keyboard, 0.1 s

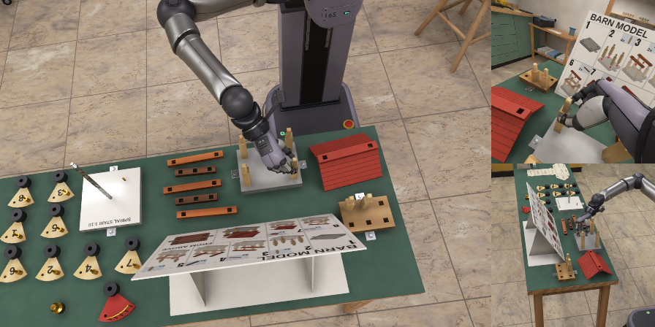R 38 847 405, 54 84 4, 13 -4 -99, 16, tips 13 19 105, 12 58 105, 6 37 57, -8 35 51. Base. Camera 958, -8 90 43, 100 9 0

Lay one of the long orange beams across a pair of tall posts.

> r5 s1 x1 ring 0 -1 2
